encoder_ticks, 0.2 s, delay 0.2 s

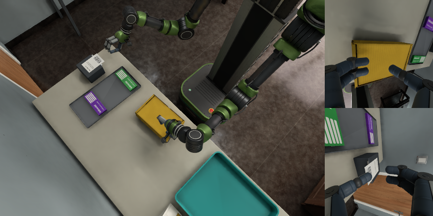R joints 35 12 108 18 -95 -32, 624 -460 941, 94 4 -33, 33 1 94, 26, tips 0 -22 129, 12 21 131, -12 21 131. L joints 2 35 78 65 -95 110, 678 80 932, 7 -41 -91, 7 -91 41, 39, tips 0 29 129, 12 -28 131, -12 -28 131. Torso joints 558. Base. Camera 865 247 1943, -23 -23 -94, -74 67 2
2444,2188,3280,2254,969,1689,26,0,-22,129,12,21,131,-12,21,131,2065,2442,2933,2782,963,3301,39,0,29,129,12,-28,131,-12,-28,131,558,0,0,2048

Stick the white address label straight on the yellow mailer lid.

2476,2238,3213,2256,969,1661,27,0,-23,129,12,21,131,-12,21,131,2065,2442,2933,2782,963,3301,39,0,29,129,12,-28,130,-12,-28,130,558,0,0,2048
